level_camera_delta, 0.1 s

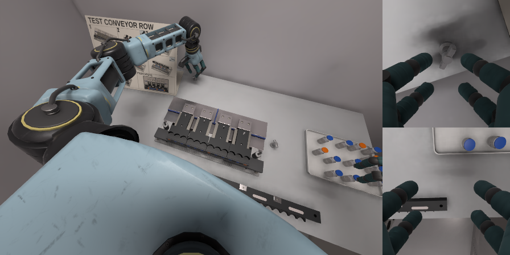R 485 353 28, 0 100 0, 94 0 -34, 56, tips 19 -36 131, 19 36 131, -19 36 131, -19 -36 131. L 24 491 584, 14 98 14, -71 0 70, 28, tips 19 22 131, 19 -22 131, -19 -22 131, -19 22 131. Base. Camera 549, 0 90 44, 100 0 0

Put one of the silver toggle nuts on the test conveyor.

R501500500500500500501t500500500i500501500m500500500r500499500 L511514510500502500501t500500500i500500500m500499500r500501500 B500500500
